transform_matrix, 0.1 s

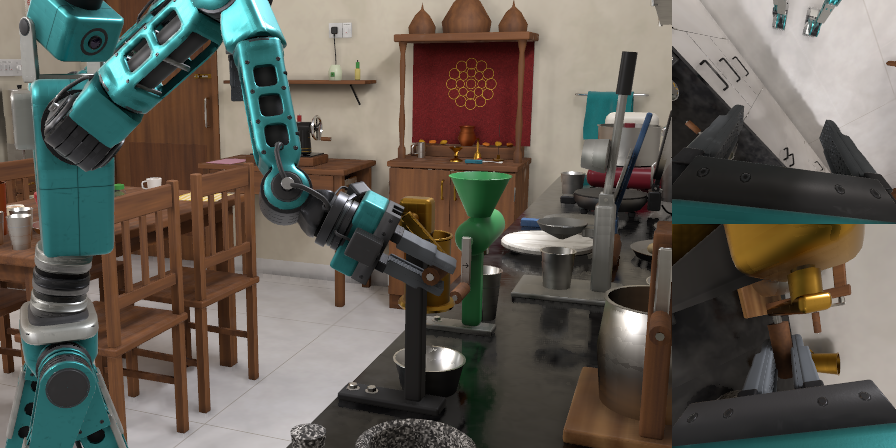R 414 -622 212, 78 -44 -45, 32 -32 89, 21. L 344 -42 406, 0 0 -100, 0 100 0, 94. Camera -43 -1416 456, 37 91 -20, 93 -38 -1
right matrix: 0.533 0.325 0.781 0.414 0.839 -0.325 -0.437 -0.622 0.112 0.888 -0.446 0.212; gripper: 0.021
left matrix: -1.000 0.000 0.000 0.344 0.000 1.000 -0.001 -0.042 0.000 -0.001 -1.000 0.406; gripper: 0.094

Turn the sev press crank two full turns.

right matrix: 0.532 0.323 0.782 0.427 0.839 -0.324 -0.437 -0.637 0.112 0.889 -0.443 0.254; gripper: 0.000
